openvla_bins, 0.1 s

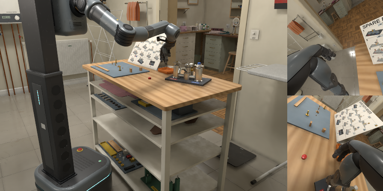R 136 -225 1569, 0 95 32, -18 -32 93, 54, tips 16 11 123, 27 82 125, 6 82 124, -13 40 66. L -314 -642 2025, 1 94 34, -47 30 -83, 96, tips 17 13 122, 29 -106 123, 6 -107 125, -18 -107 121. Base. Camera 1288, -1 -94 -34

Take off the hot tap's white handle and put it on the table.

144 120 124 128 128 128 144 128 128 128 128 128 128 128 128 128 128 128 128 128 128 128 128 128 128 255 128 128 128 128 128 128 128 128 128 128 128 128 128 128 128
